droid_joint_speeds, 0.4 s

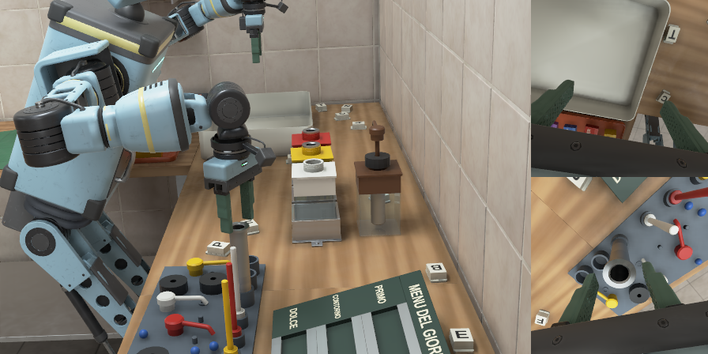R joints 124 94 -94 103 -89 95 -141, 373 -569 176, 0 1 -100, -51 -86 -1, 56. L joints 119 78 -67 117 104 -113 41, 383 404 291, 0 0 -100, -2 -100 0, 110. Torso joints 423. Base. Camera 481 -1792 684, -4 94 -33, 100 2 -6

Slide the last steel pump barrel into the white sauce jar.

[-0.04, 0.00, -0.03, 0.00, -0.01, -0.07, 0.00, 0.49, 0.00, 0.00, 0.00, 0.00, 0.00, 0.00, 0.00, 0.00, 0.000, 0.000, 0.000, 0.000]
